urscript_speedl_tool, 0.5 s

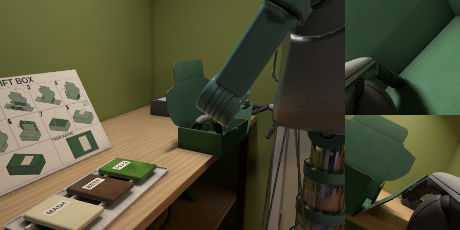R 345 344 1219, -72 69 7, -60 -67 42, 96, tips 16 -12 123, 20 103 125, 4 107 125. L 119 366 1051, -2 100 2, 80 3 -60, 96, tips 16 13 122, 21 -104 125, 4 -107 125. Base. Camera 1181, 0 24 97, 100 0 0

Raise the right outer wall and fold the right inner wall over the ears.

speedl(in_tool([0.052, 0.056, -0.026, 0.55, 0.00, 0.24]), a=5) # right
rq_move(0) # right
set_thumb([0.000, 0.000, 0.000]) # right
set_index([0.001, 0.004, -0.001]) # right
set_middle([0.000, 0.000, 0.000]) # right
speedl(in_tool([0.000, 0.000, 0.000, 0.00, 0.00, 0.00]), a=5) # left
rq_move(22) # left
set_thumb([0.000, 0.000, 0.000]) # left
set_index([0.000, 0.000, 0.000]) # left
set_middle([-0.002, 0.002, 0.002]) # left
set_base([0.000, 0.000, 0.000])
